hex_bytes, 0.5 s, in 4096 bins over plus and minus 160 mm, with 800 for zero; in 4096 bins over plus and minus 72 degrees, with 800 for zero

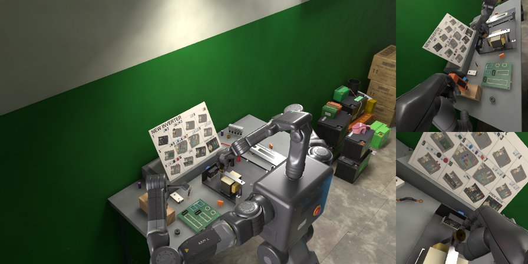R 117 1259 1463, -1 100 0, -63 0 77, 10, tips 15 30 124, 15 64 125, 7 45 63, -10 43 56, -22 42 51. L -136 1103 1074, 0 100 0, -3 0 -100, 20, tips 17 -22 107, 17 -72 108, 6 -43 74, -10 -40 66, -21 -39 59. Base. Camera 1375, 0 57 82, 100 1 0

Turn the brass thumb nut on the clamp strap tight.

80380480B801809E96FFF8008008008008008008008008008008008008008008007FD803802800800800C83800800800800800800800800800800800800800800800800800800
